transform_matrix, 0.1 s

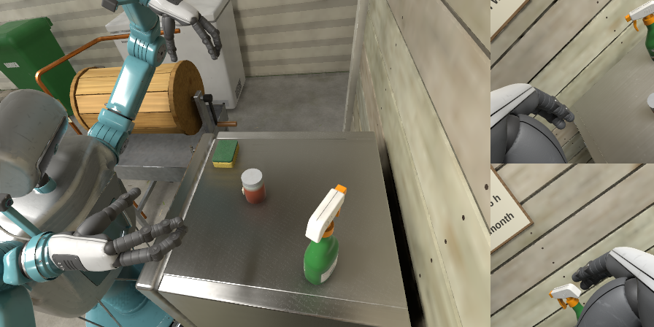R 530 -87 283, 49 85 -18, 87 -49 8, 96, tips 15 -12 123, 21 106 124, 4 106 125. L 478 310 333, 2 -1 -100, -100 2 -2, 91, tips 15 7 124, 21 -99 125, 4 -100 125. Camera 764 -279 599, -25 66 -71, 97 19 -16
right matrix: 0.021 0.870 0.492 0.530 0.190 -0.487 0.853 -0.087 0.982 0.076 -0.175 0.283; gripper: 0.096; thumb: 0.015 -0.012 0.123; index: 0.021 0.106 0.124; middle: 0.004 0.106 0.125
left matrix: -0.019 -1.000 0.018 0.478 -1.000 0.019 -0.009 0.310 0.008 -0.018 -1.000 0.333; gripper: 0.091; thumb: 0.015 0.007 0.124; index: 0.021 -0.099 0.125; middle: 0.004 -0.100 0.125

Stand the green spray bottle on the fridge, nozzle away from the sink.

right matrix: 0.021 0.870 0.492 0.530 0.190 -0.487 0.853 -0.087 0.982 0.076 -0.176 0.282
left matrix: -0.081 -0.994 0.072 0.509 -0.996 0.079 -0.038 0.275 0.032 -0.075 -0.997 0.325; gripper: 0.072; thumb: 0.015 -0.005 0.124; index: 0.021 -0.087 0.125; middle: 0.004 -0.088 0.125
